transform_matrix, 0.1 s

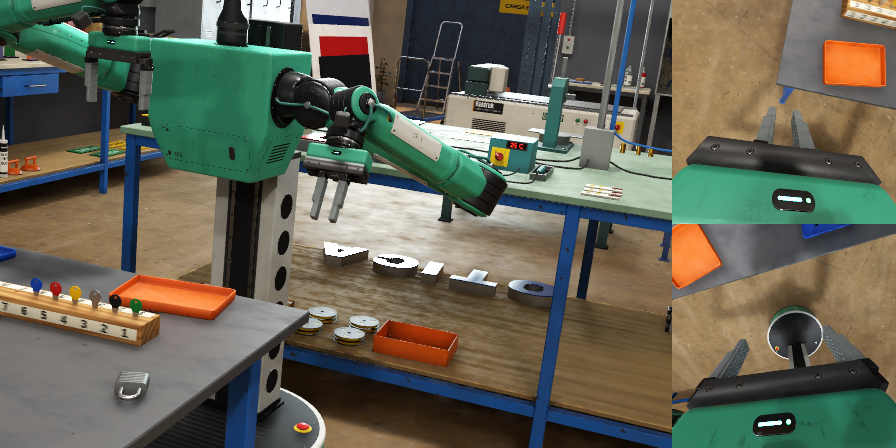R 500 28 292, 0 0 -100, 0 -100 0, 110. L 483 467 148, 52 5 -85, 10 -100 0, 23. Camera 1866 1081 499, -89 -38 -24, -41 91 9
right matrix: 1.000 0.000 -0.002 0.500 0.000 -1.000 -0.001 0.028 -0.002 0.001 -1.000 0.292; gripper: 0.110
left matrix: 0.851 0.097 0.517 0.483 0.084 -0.995 0.049 0.467 0.519 0.002 -0.855 0.148; gripper: 0.023

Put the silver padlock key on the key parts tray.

right matrix: 1.000 0.000 -0.001 0.500 0.000 -1.000 -0.001 0.029 -0.001 0.001 -1.000 0.291
left matrix: 0.817 0.106 0.566 0.511 0.088 -0.994 0.060 0.452 0.569 0.001 -0.822 0.134
